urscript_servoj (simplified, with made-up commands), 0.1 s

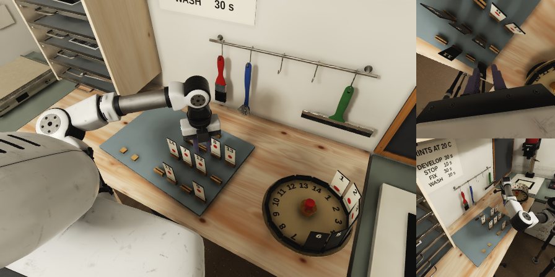R joints -59 111 70 120 62 95 -95, 610 -45 213, 0 0 -100, 49 -87 0, 26. Torso joints 647. Base. Camera 119 -261 844, 63 25 -74, 31 -95 -5
servoj([-1.0352, 1.9362, 1.2258, 2.1022, 1.0820, 1.6649, -1.6653])
rq_move(195)
set_torso([0.647])
set_base([0.000, 0.000, 0.0000])

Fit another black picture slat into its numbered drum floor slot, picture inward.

servoj([-1.0918, 1.9393, 1.2744, 2.0691, 1.1059, 1.6410, -1.9059])
set_base([0.000, 0.000, 0.0001])
